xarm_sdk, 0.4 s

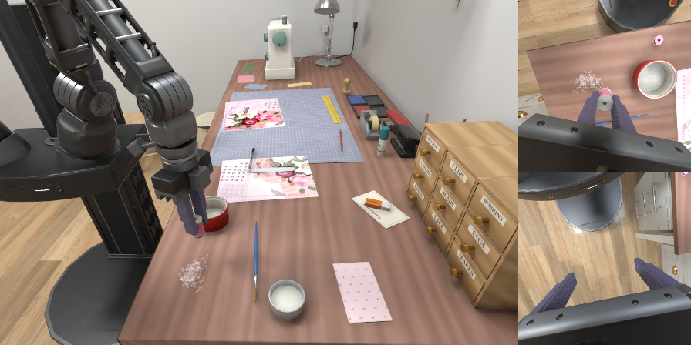R 387 55 1055, 0 0 -100, 0 100 0, 110. L 319 501 865, 1 0 -100, -92 39 0, 25. Camera 752 678 1277, -83 -8 -56, -5 100 -6
right.set_servo_cartesian([387.2, 54.7, 1054.7, -179.9, -0.2, -180.0])
right.set_gripper_position(850)
left.set_servo_cartesian([319.2, 500.8, 865.4, -179.7, 0.3, -112.7])
left.set_gripper_position(192)

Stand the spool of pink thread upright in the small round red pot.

right.set_servo_cartesian([387.3, 54.7, 1054.6, -180.0, -0.1, -180.0])
left.set_servo_cartesian([231.5, 497.3, 862.1, -180.2, 0.0, -112.7])
left.set_gripper_position(1)
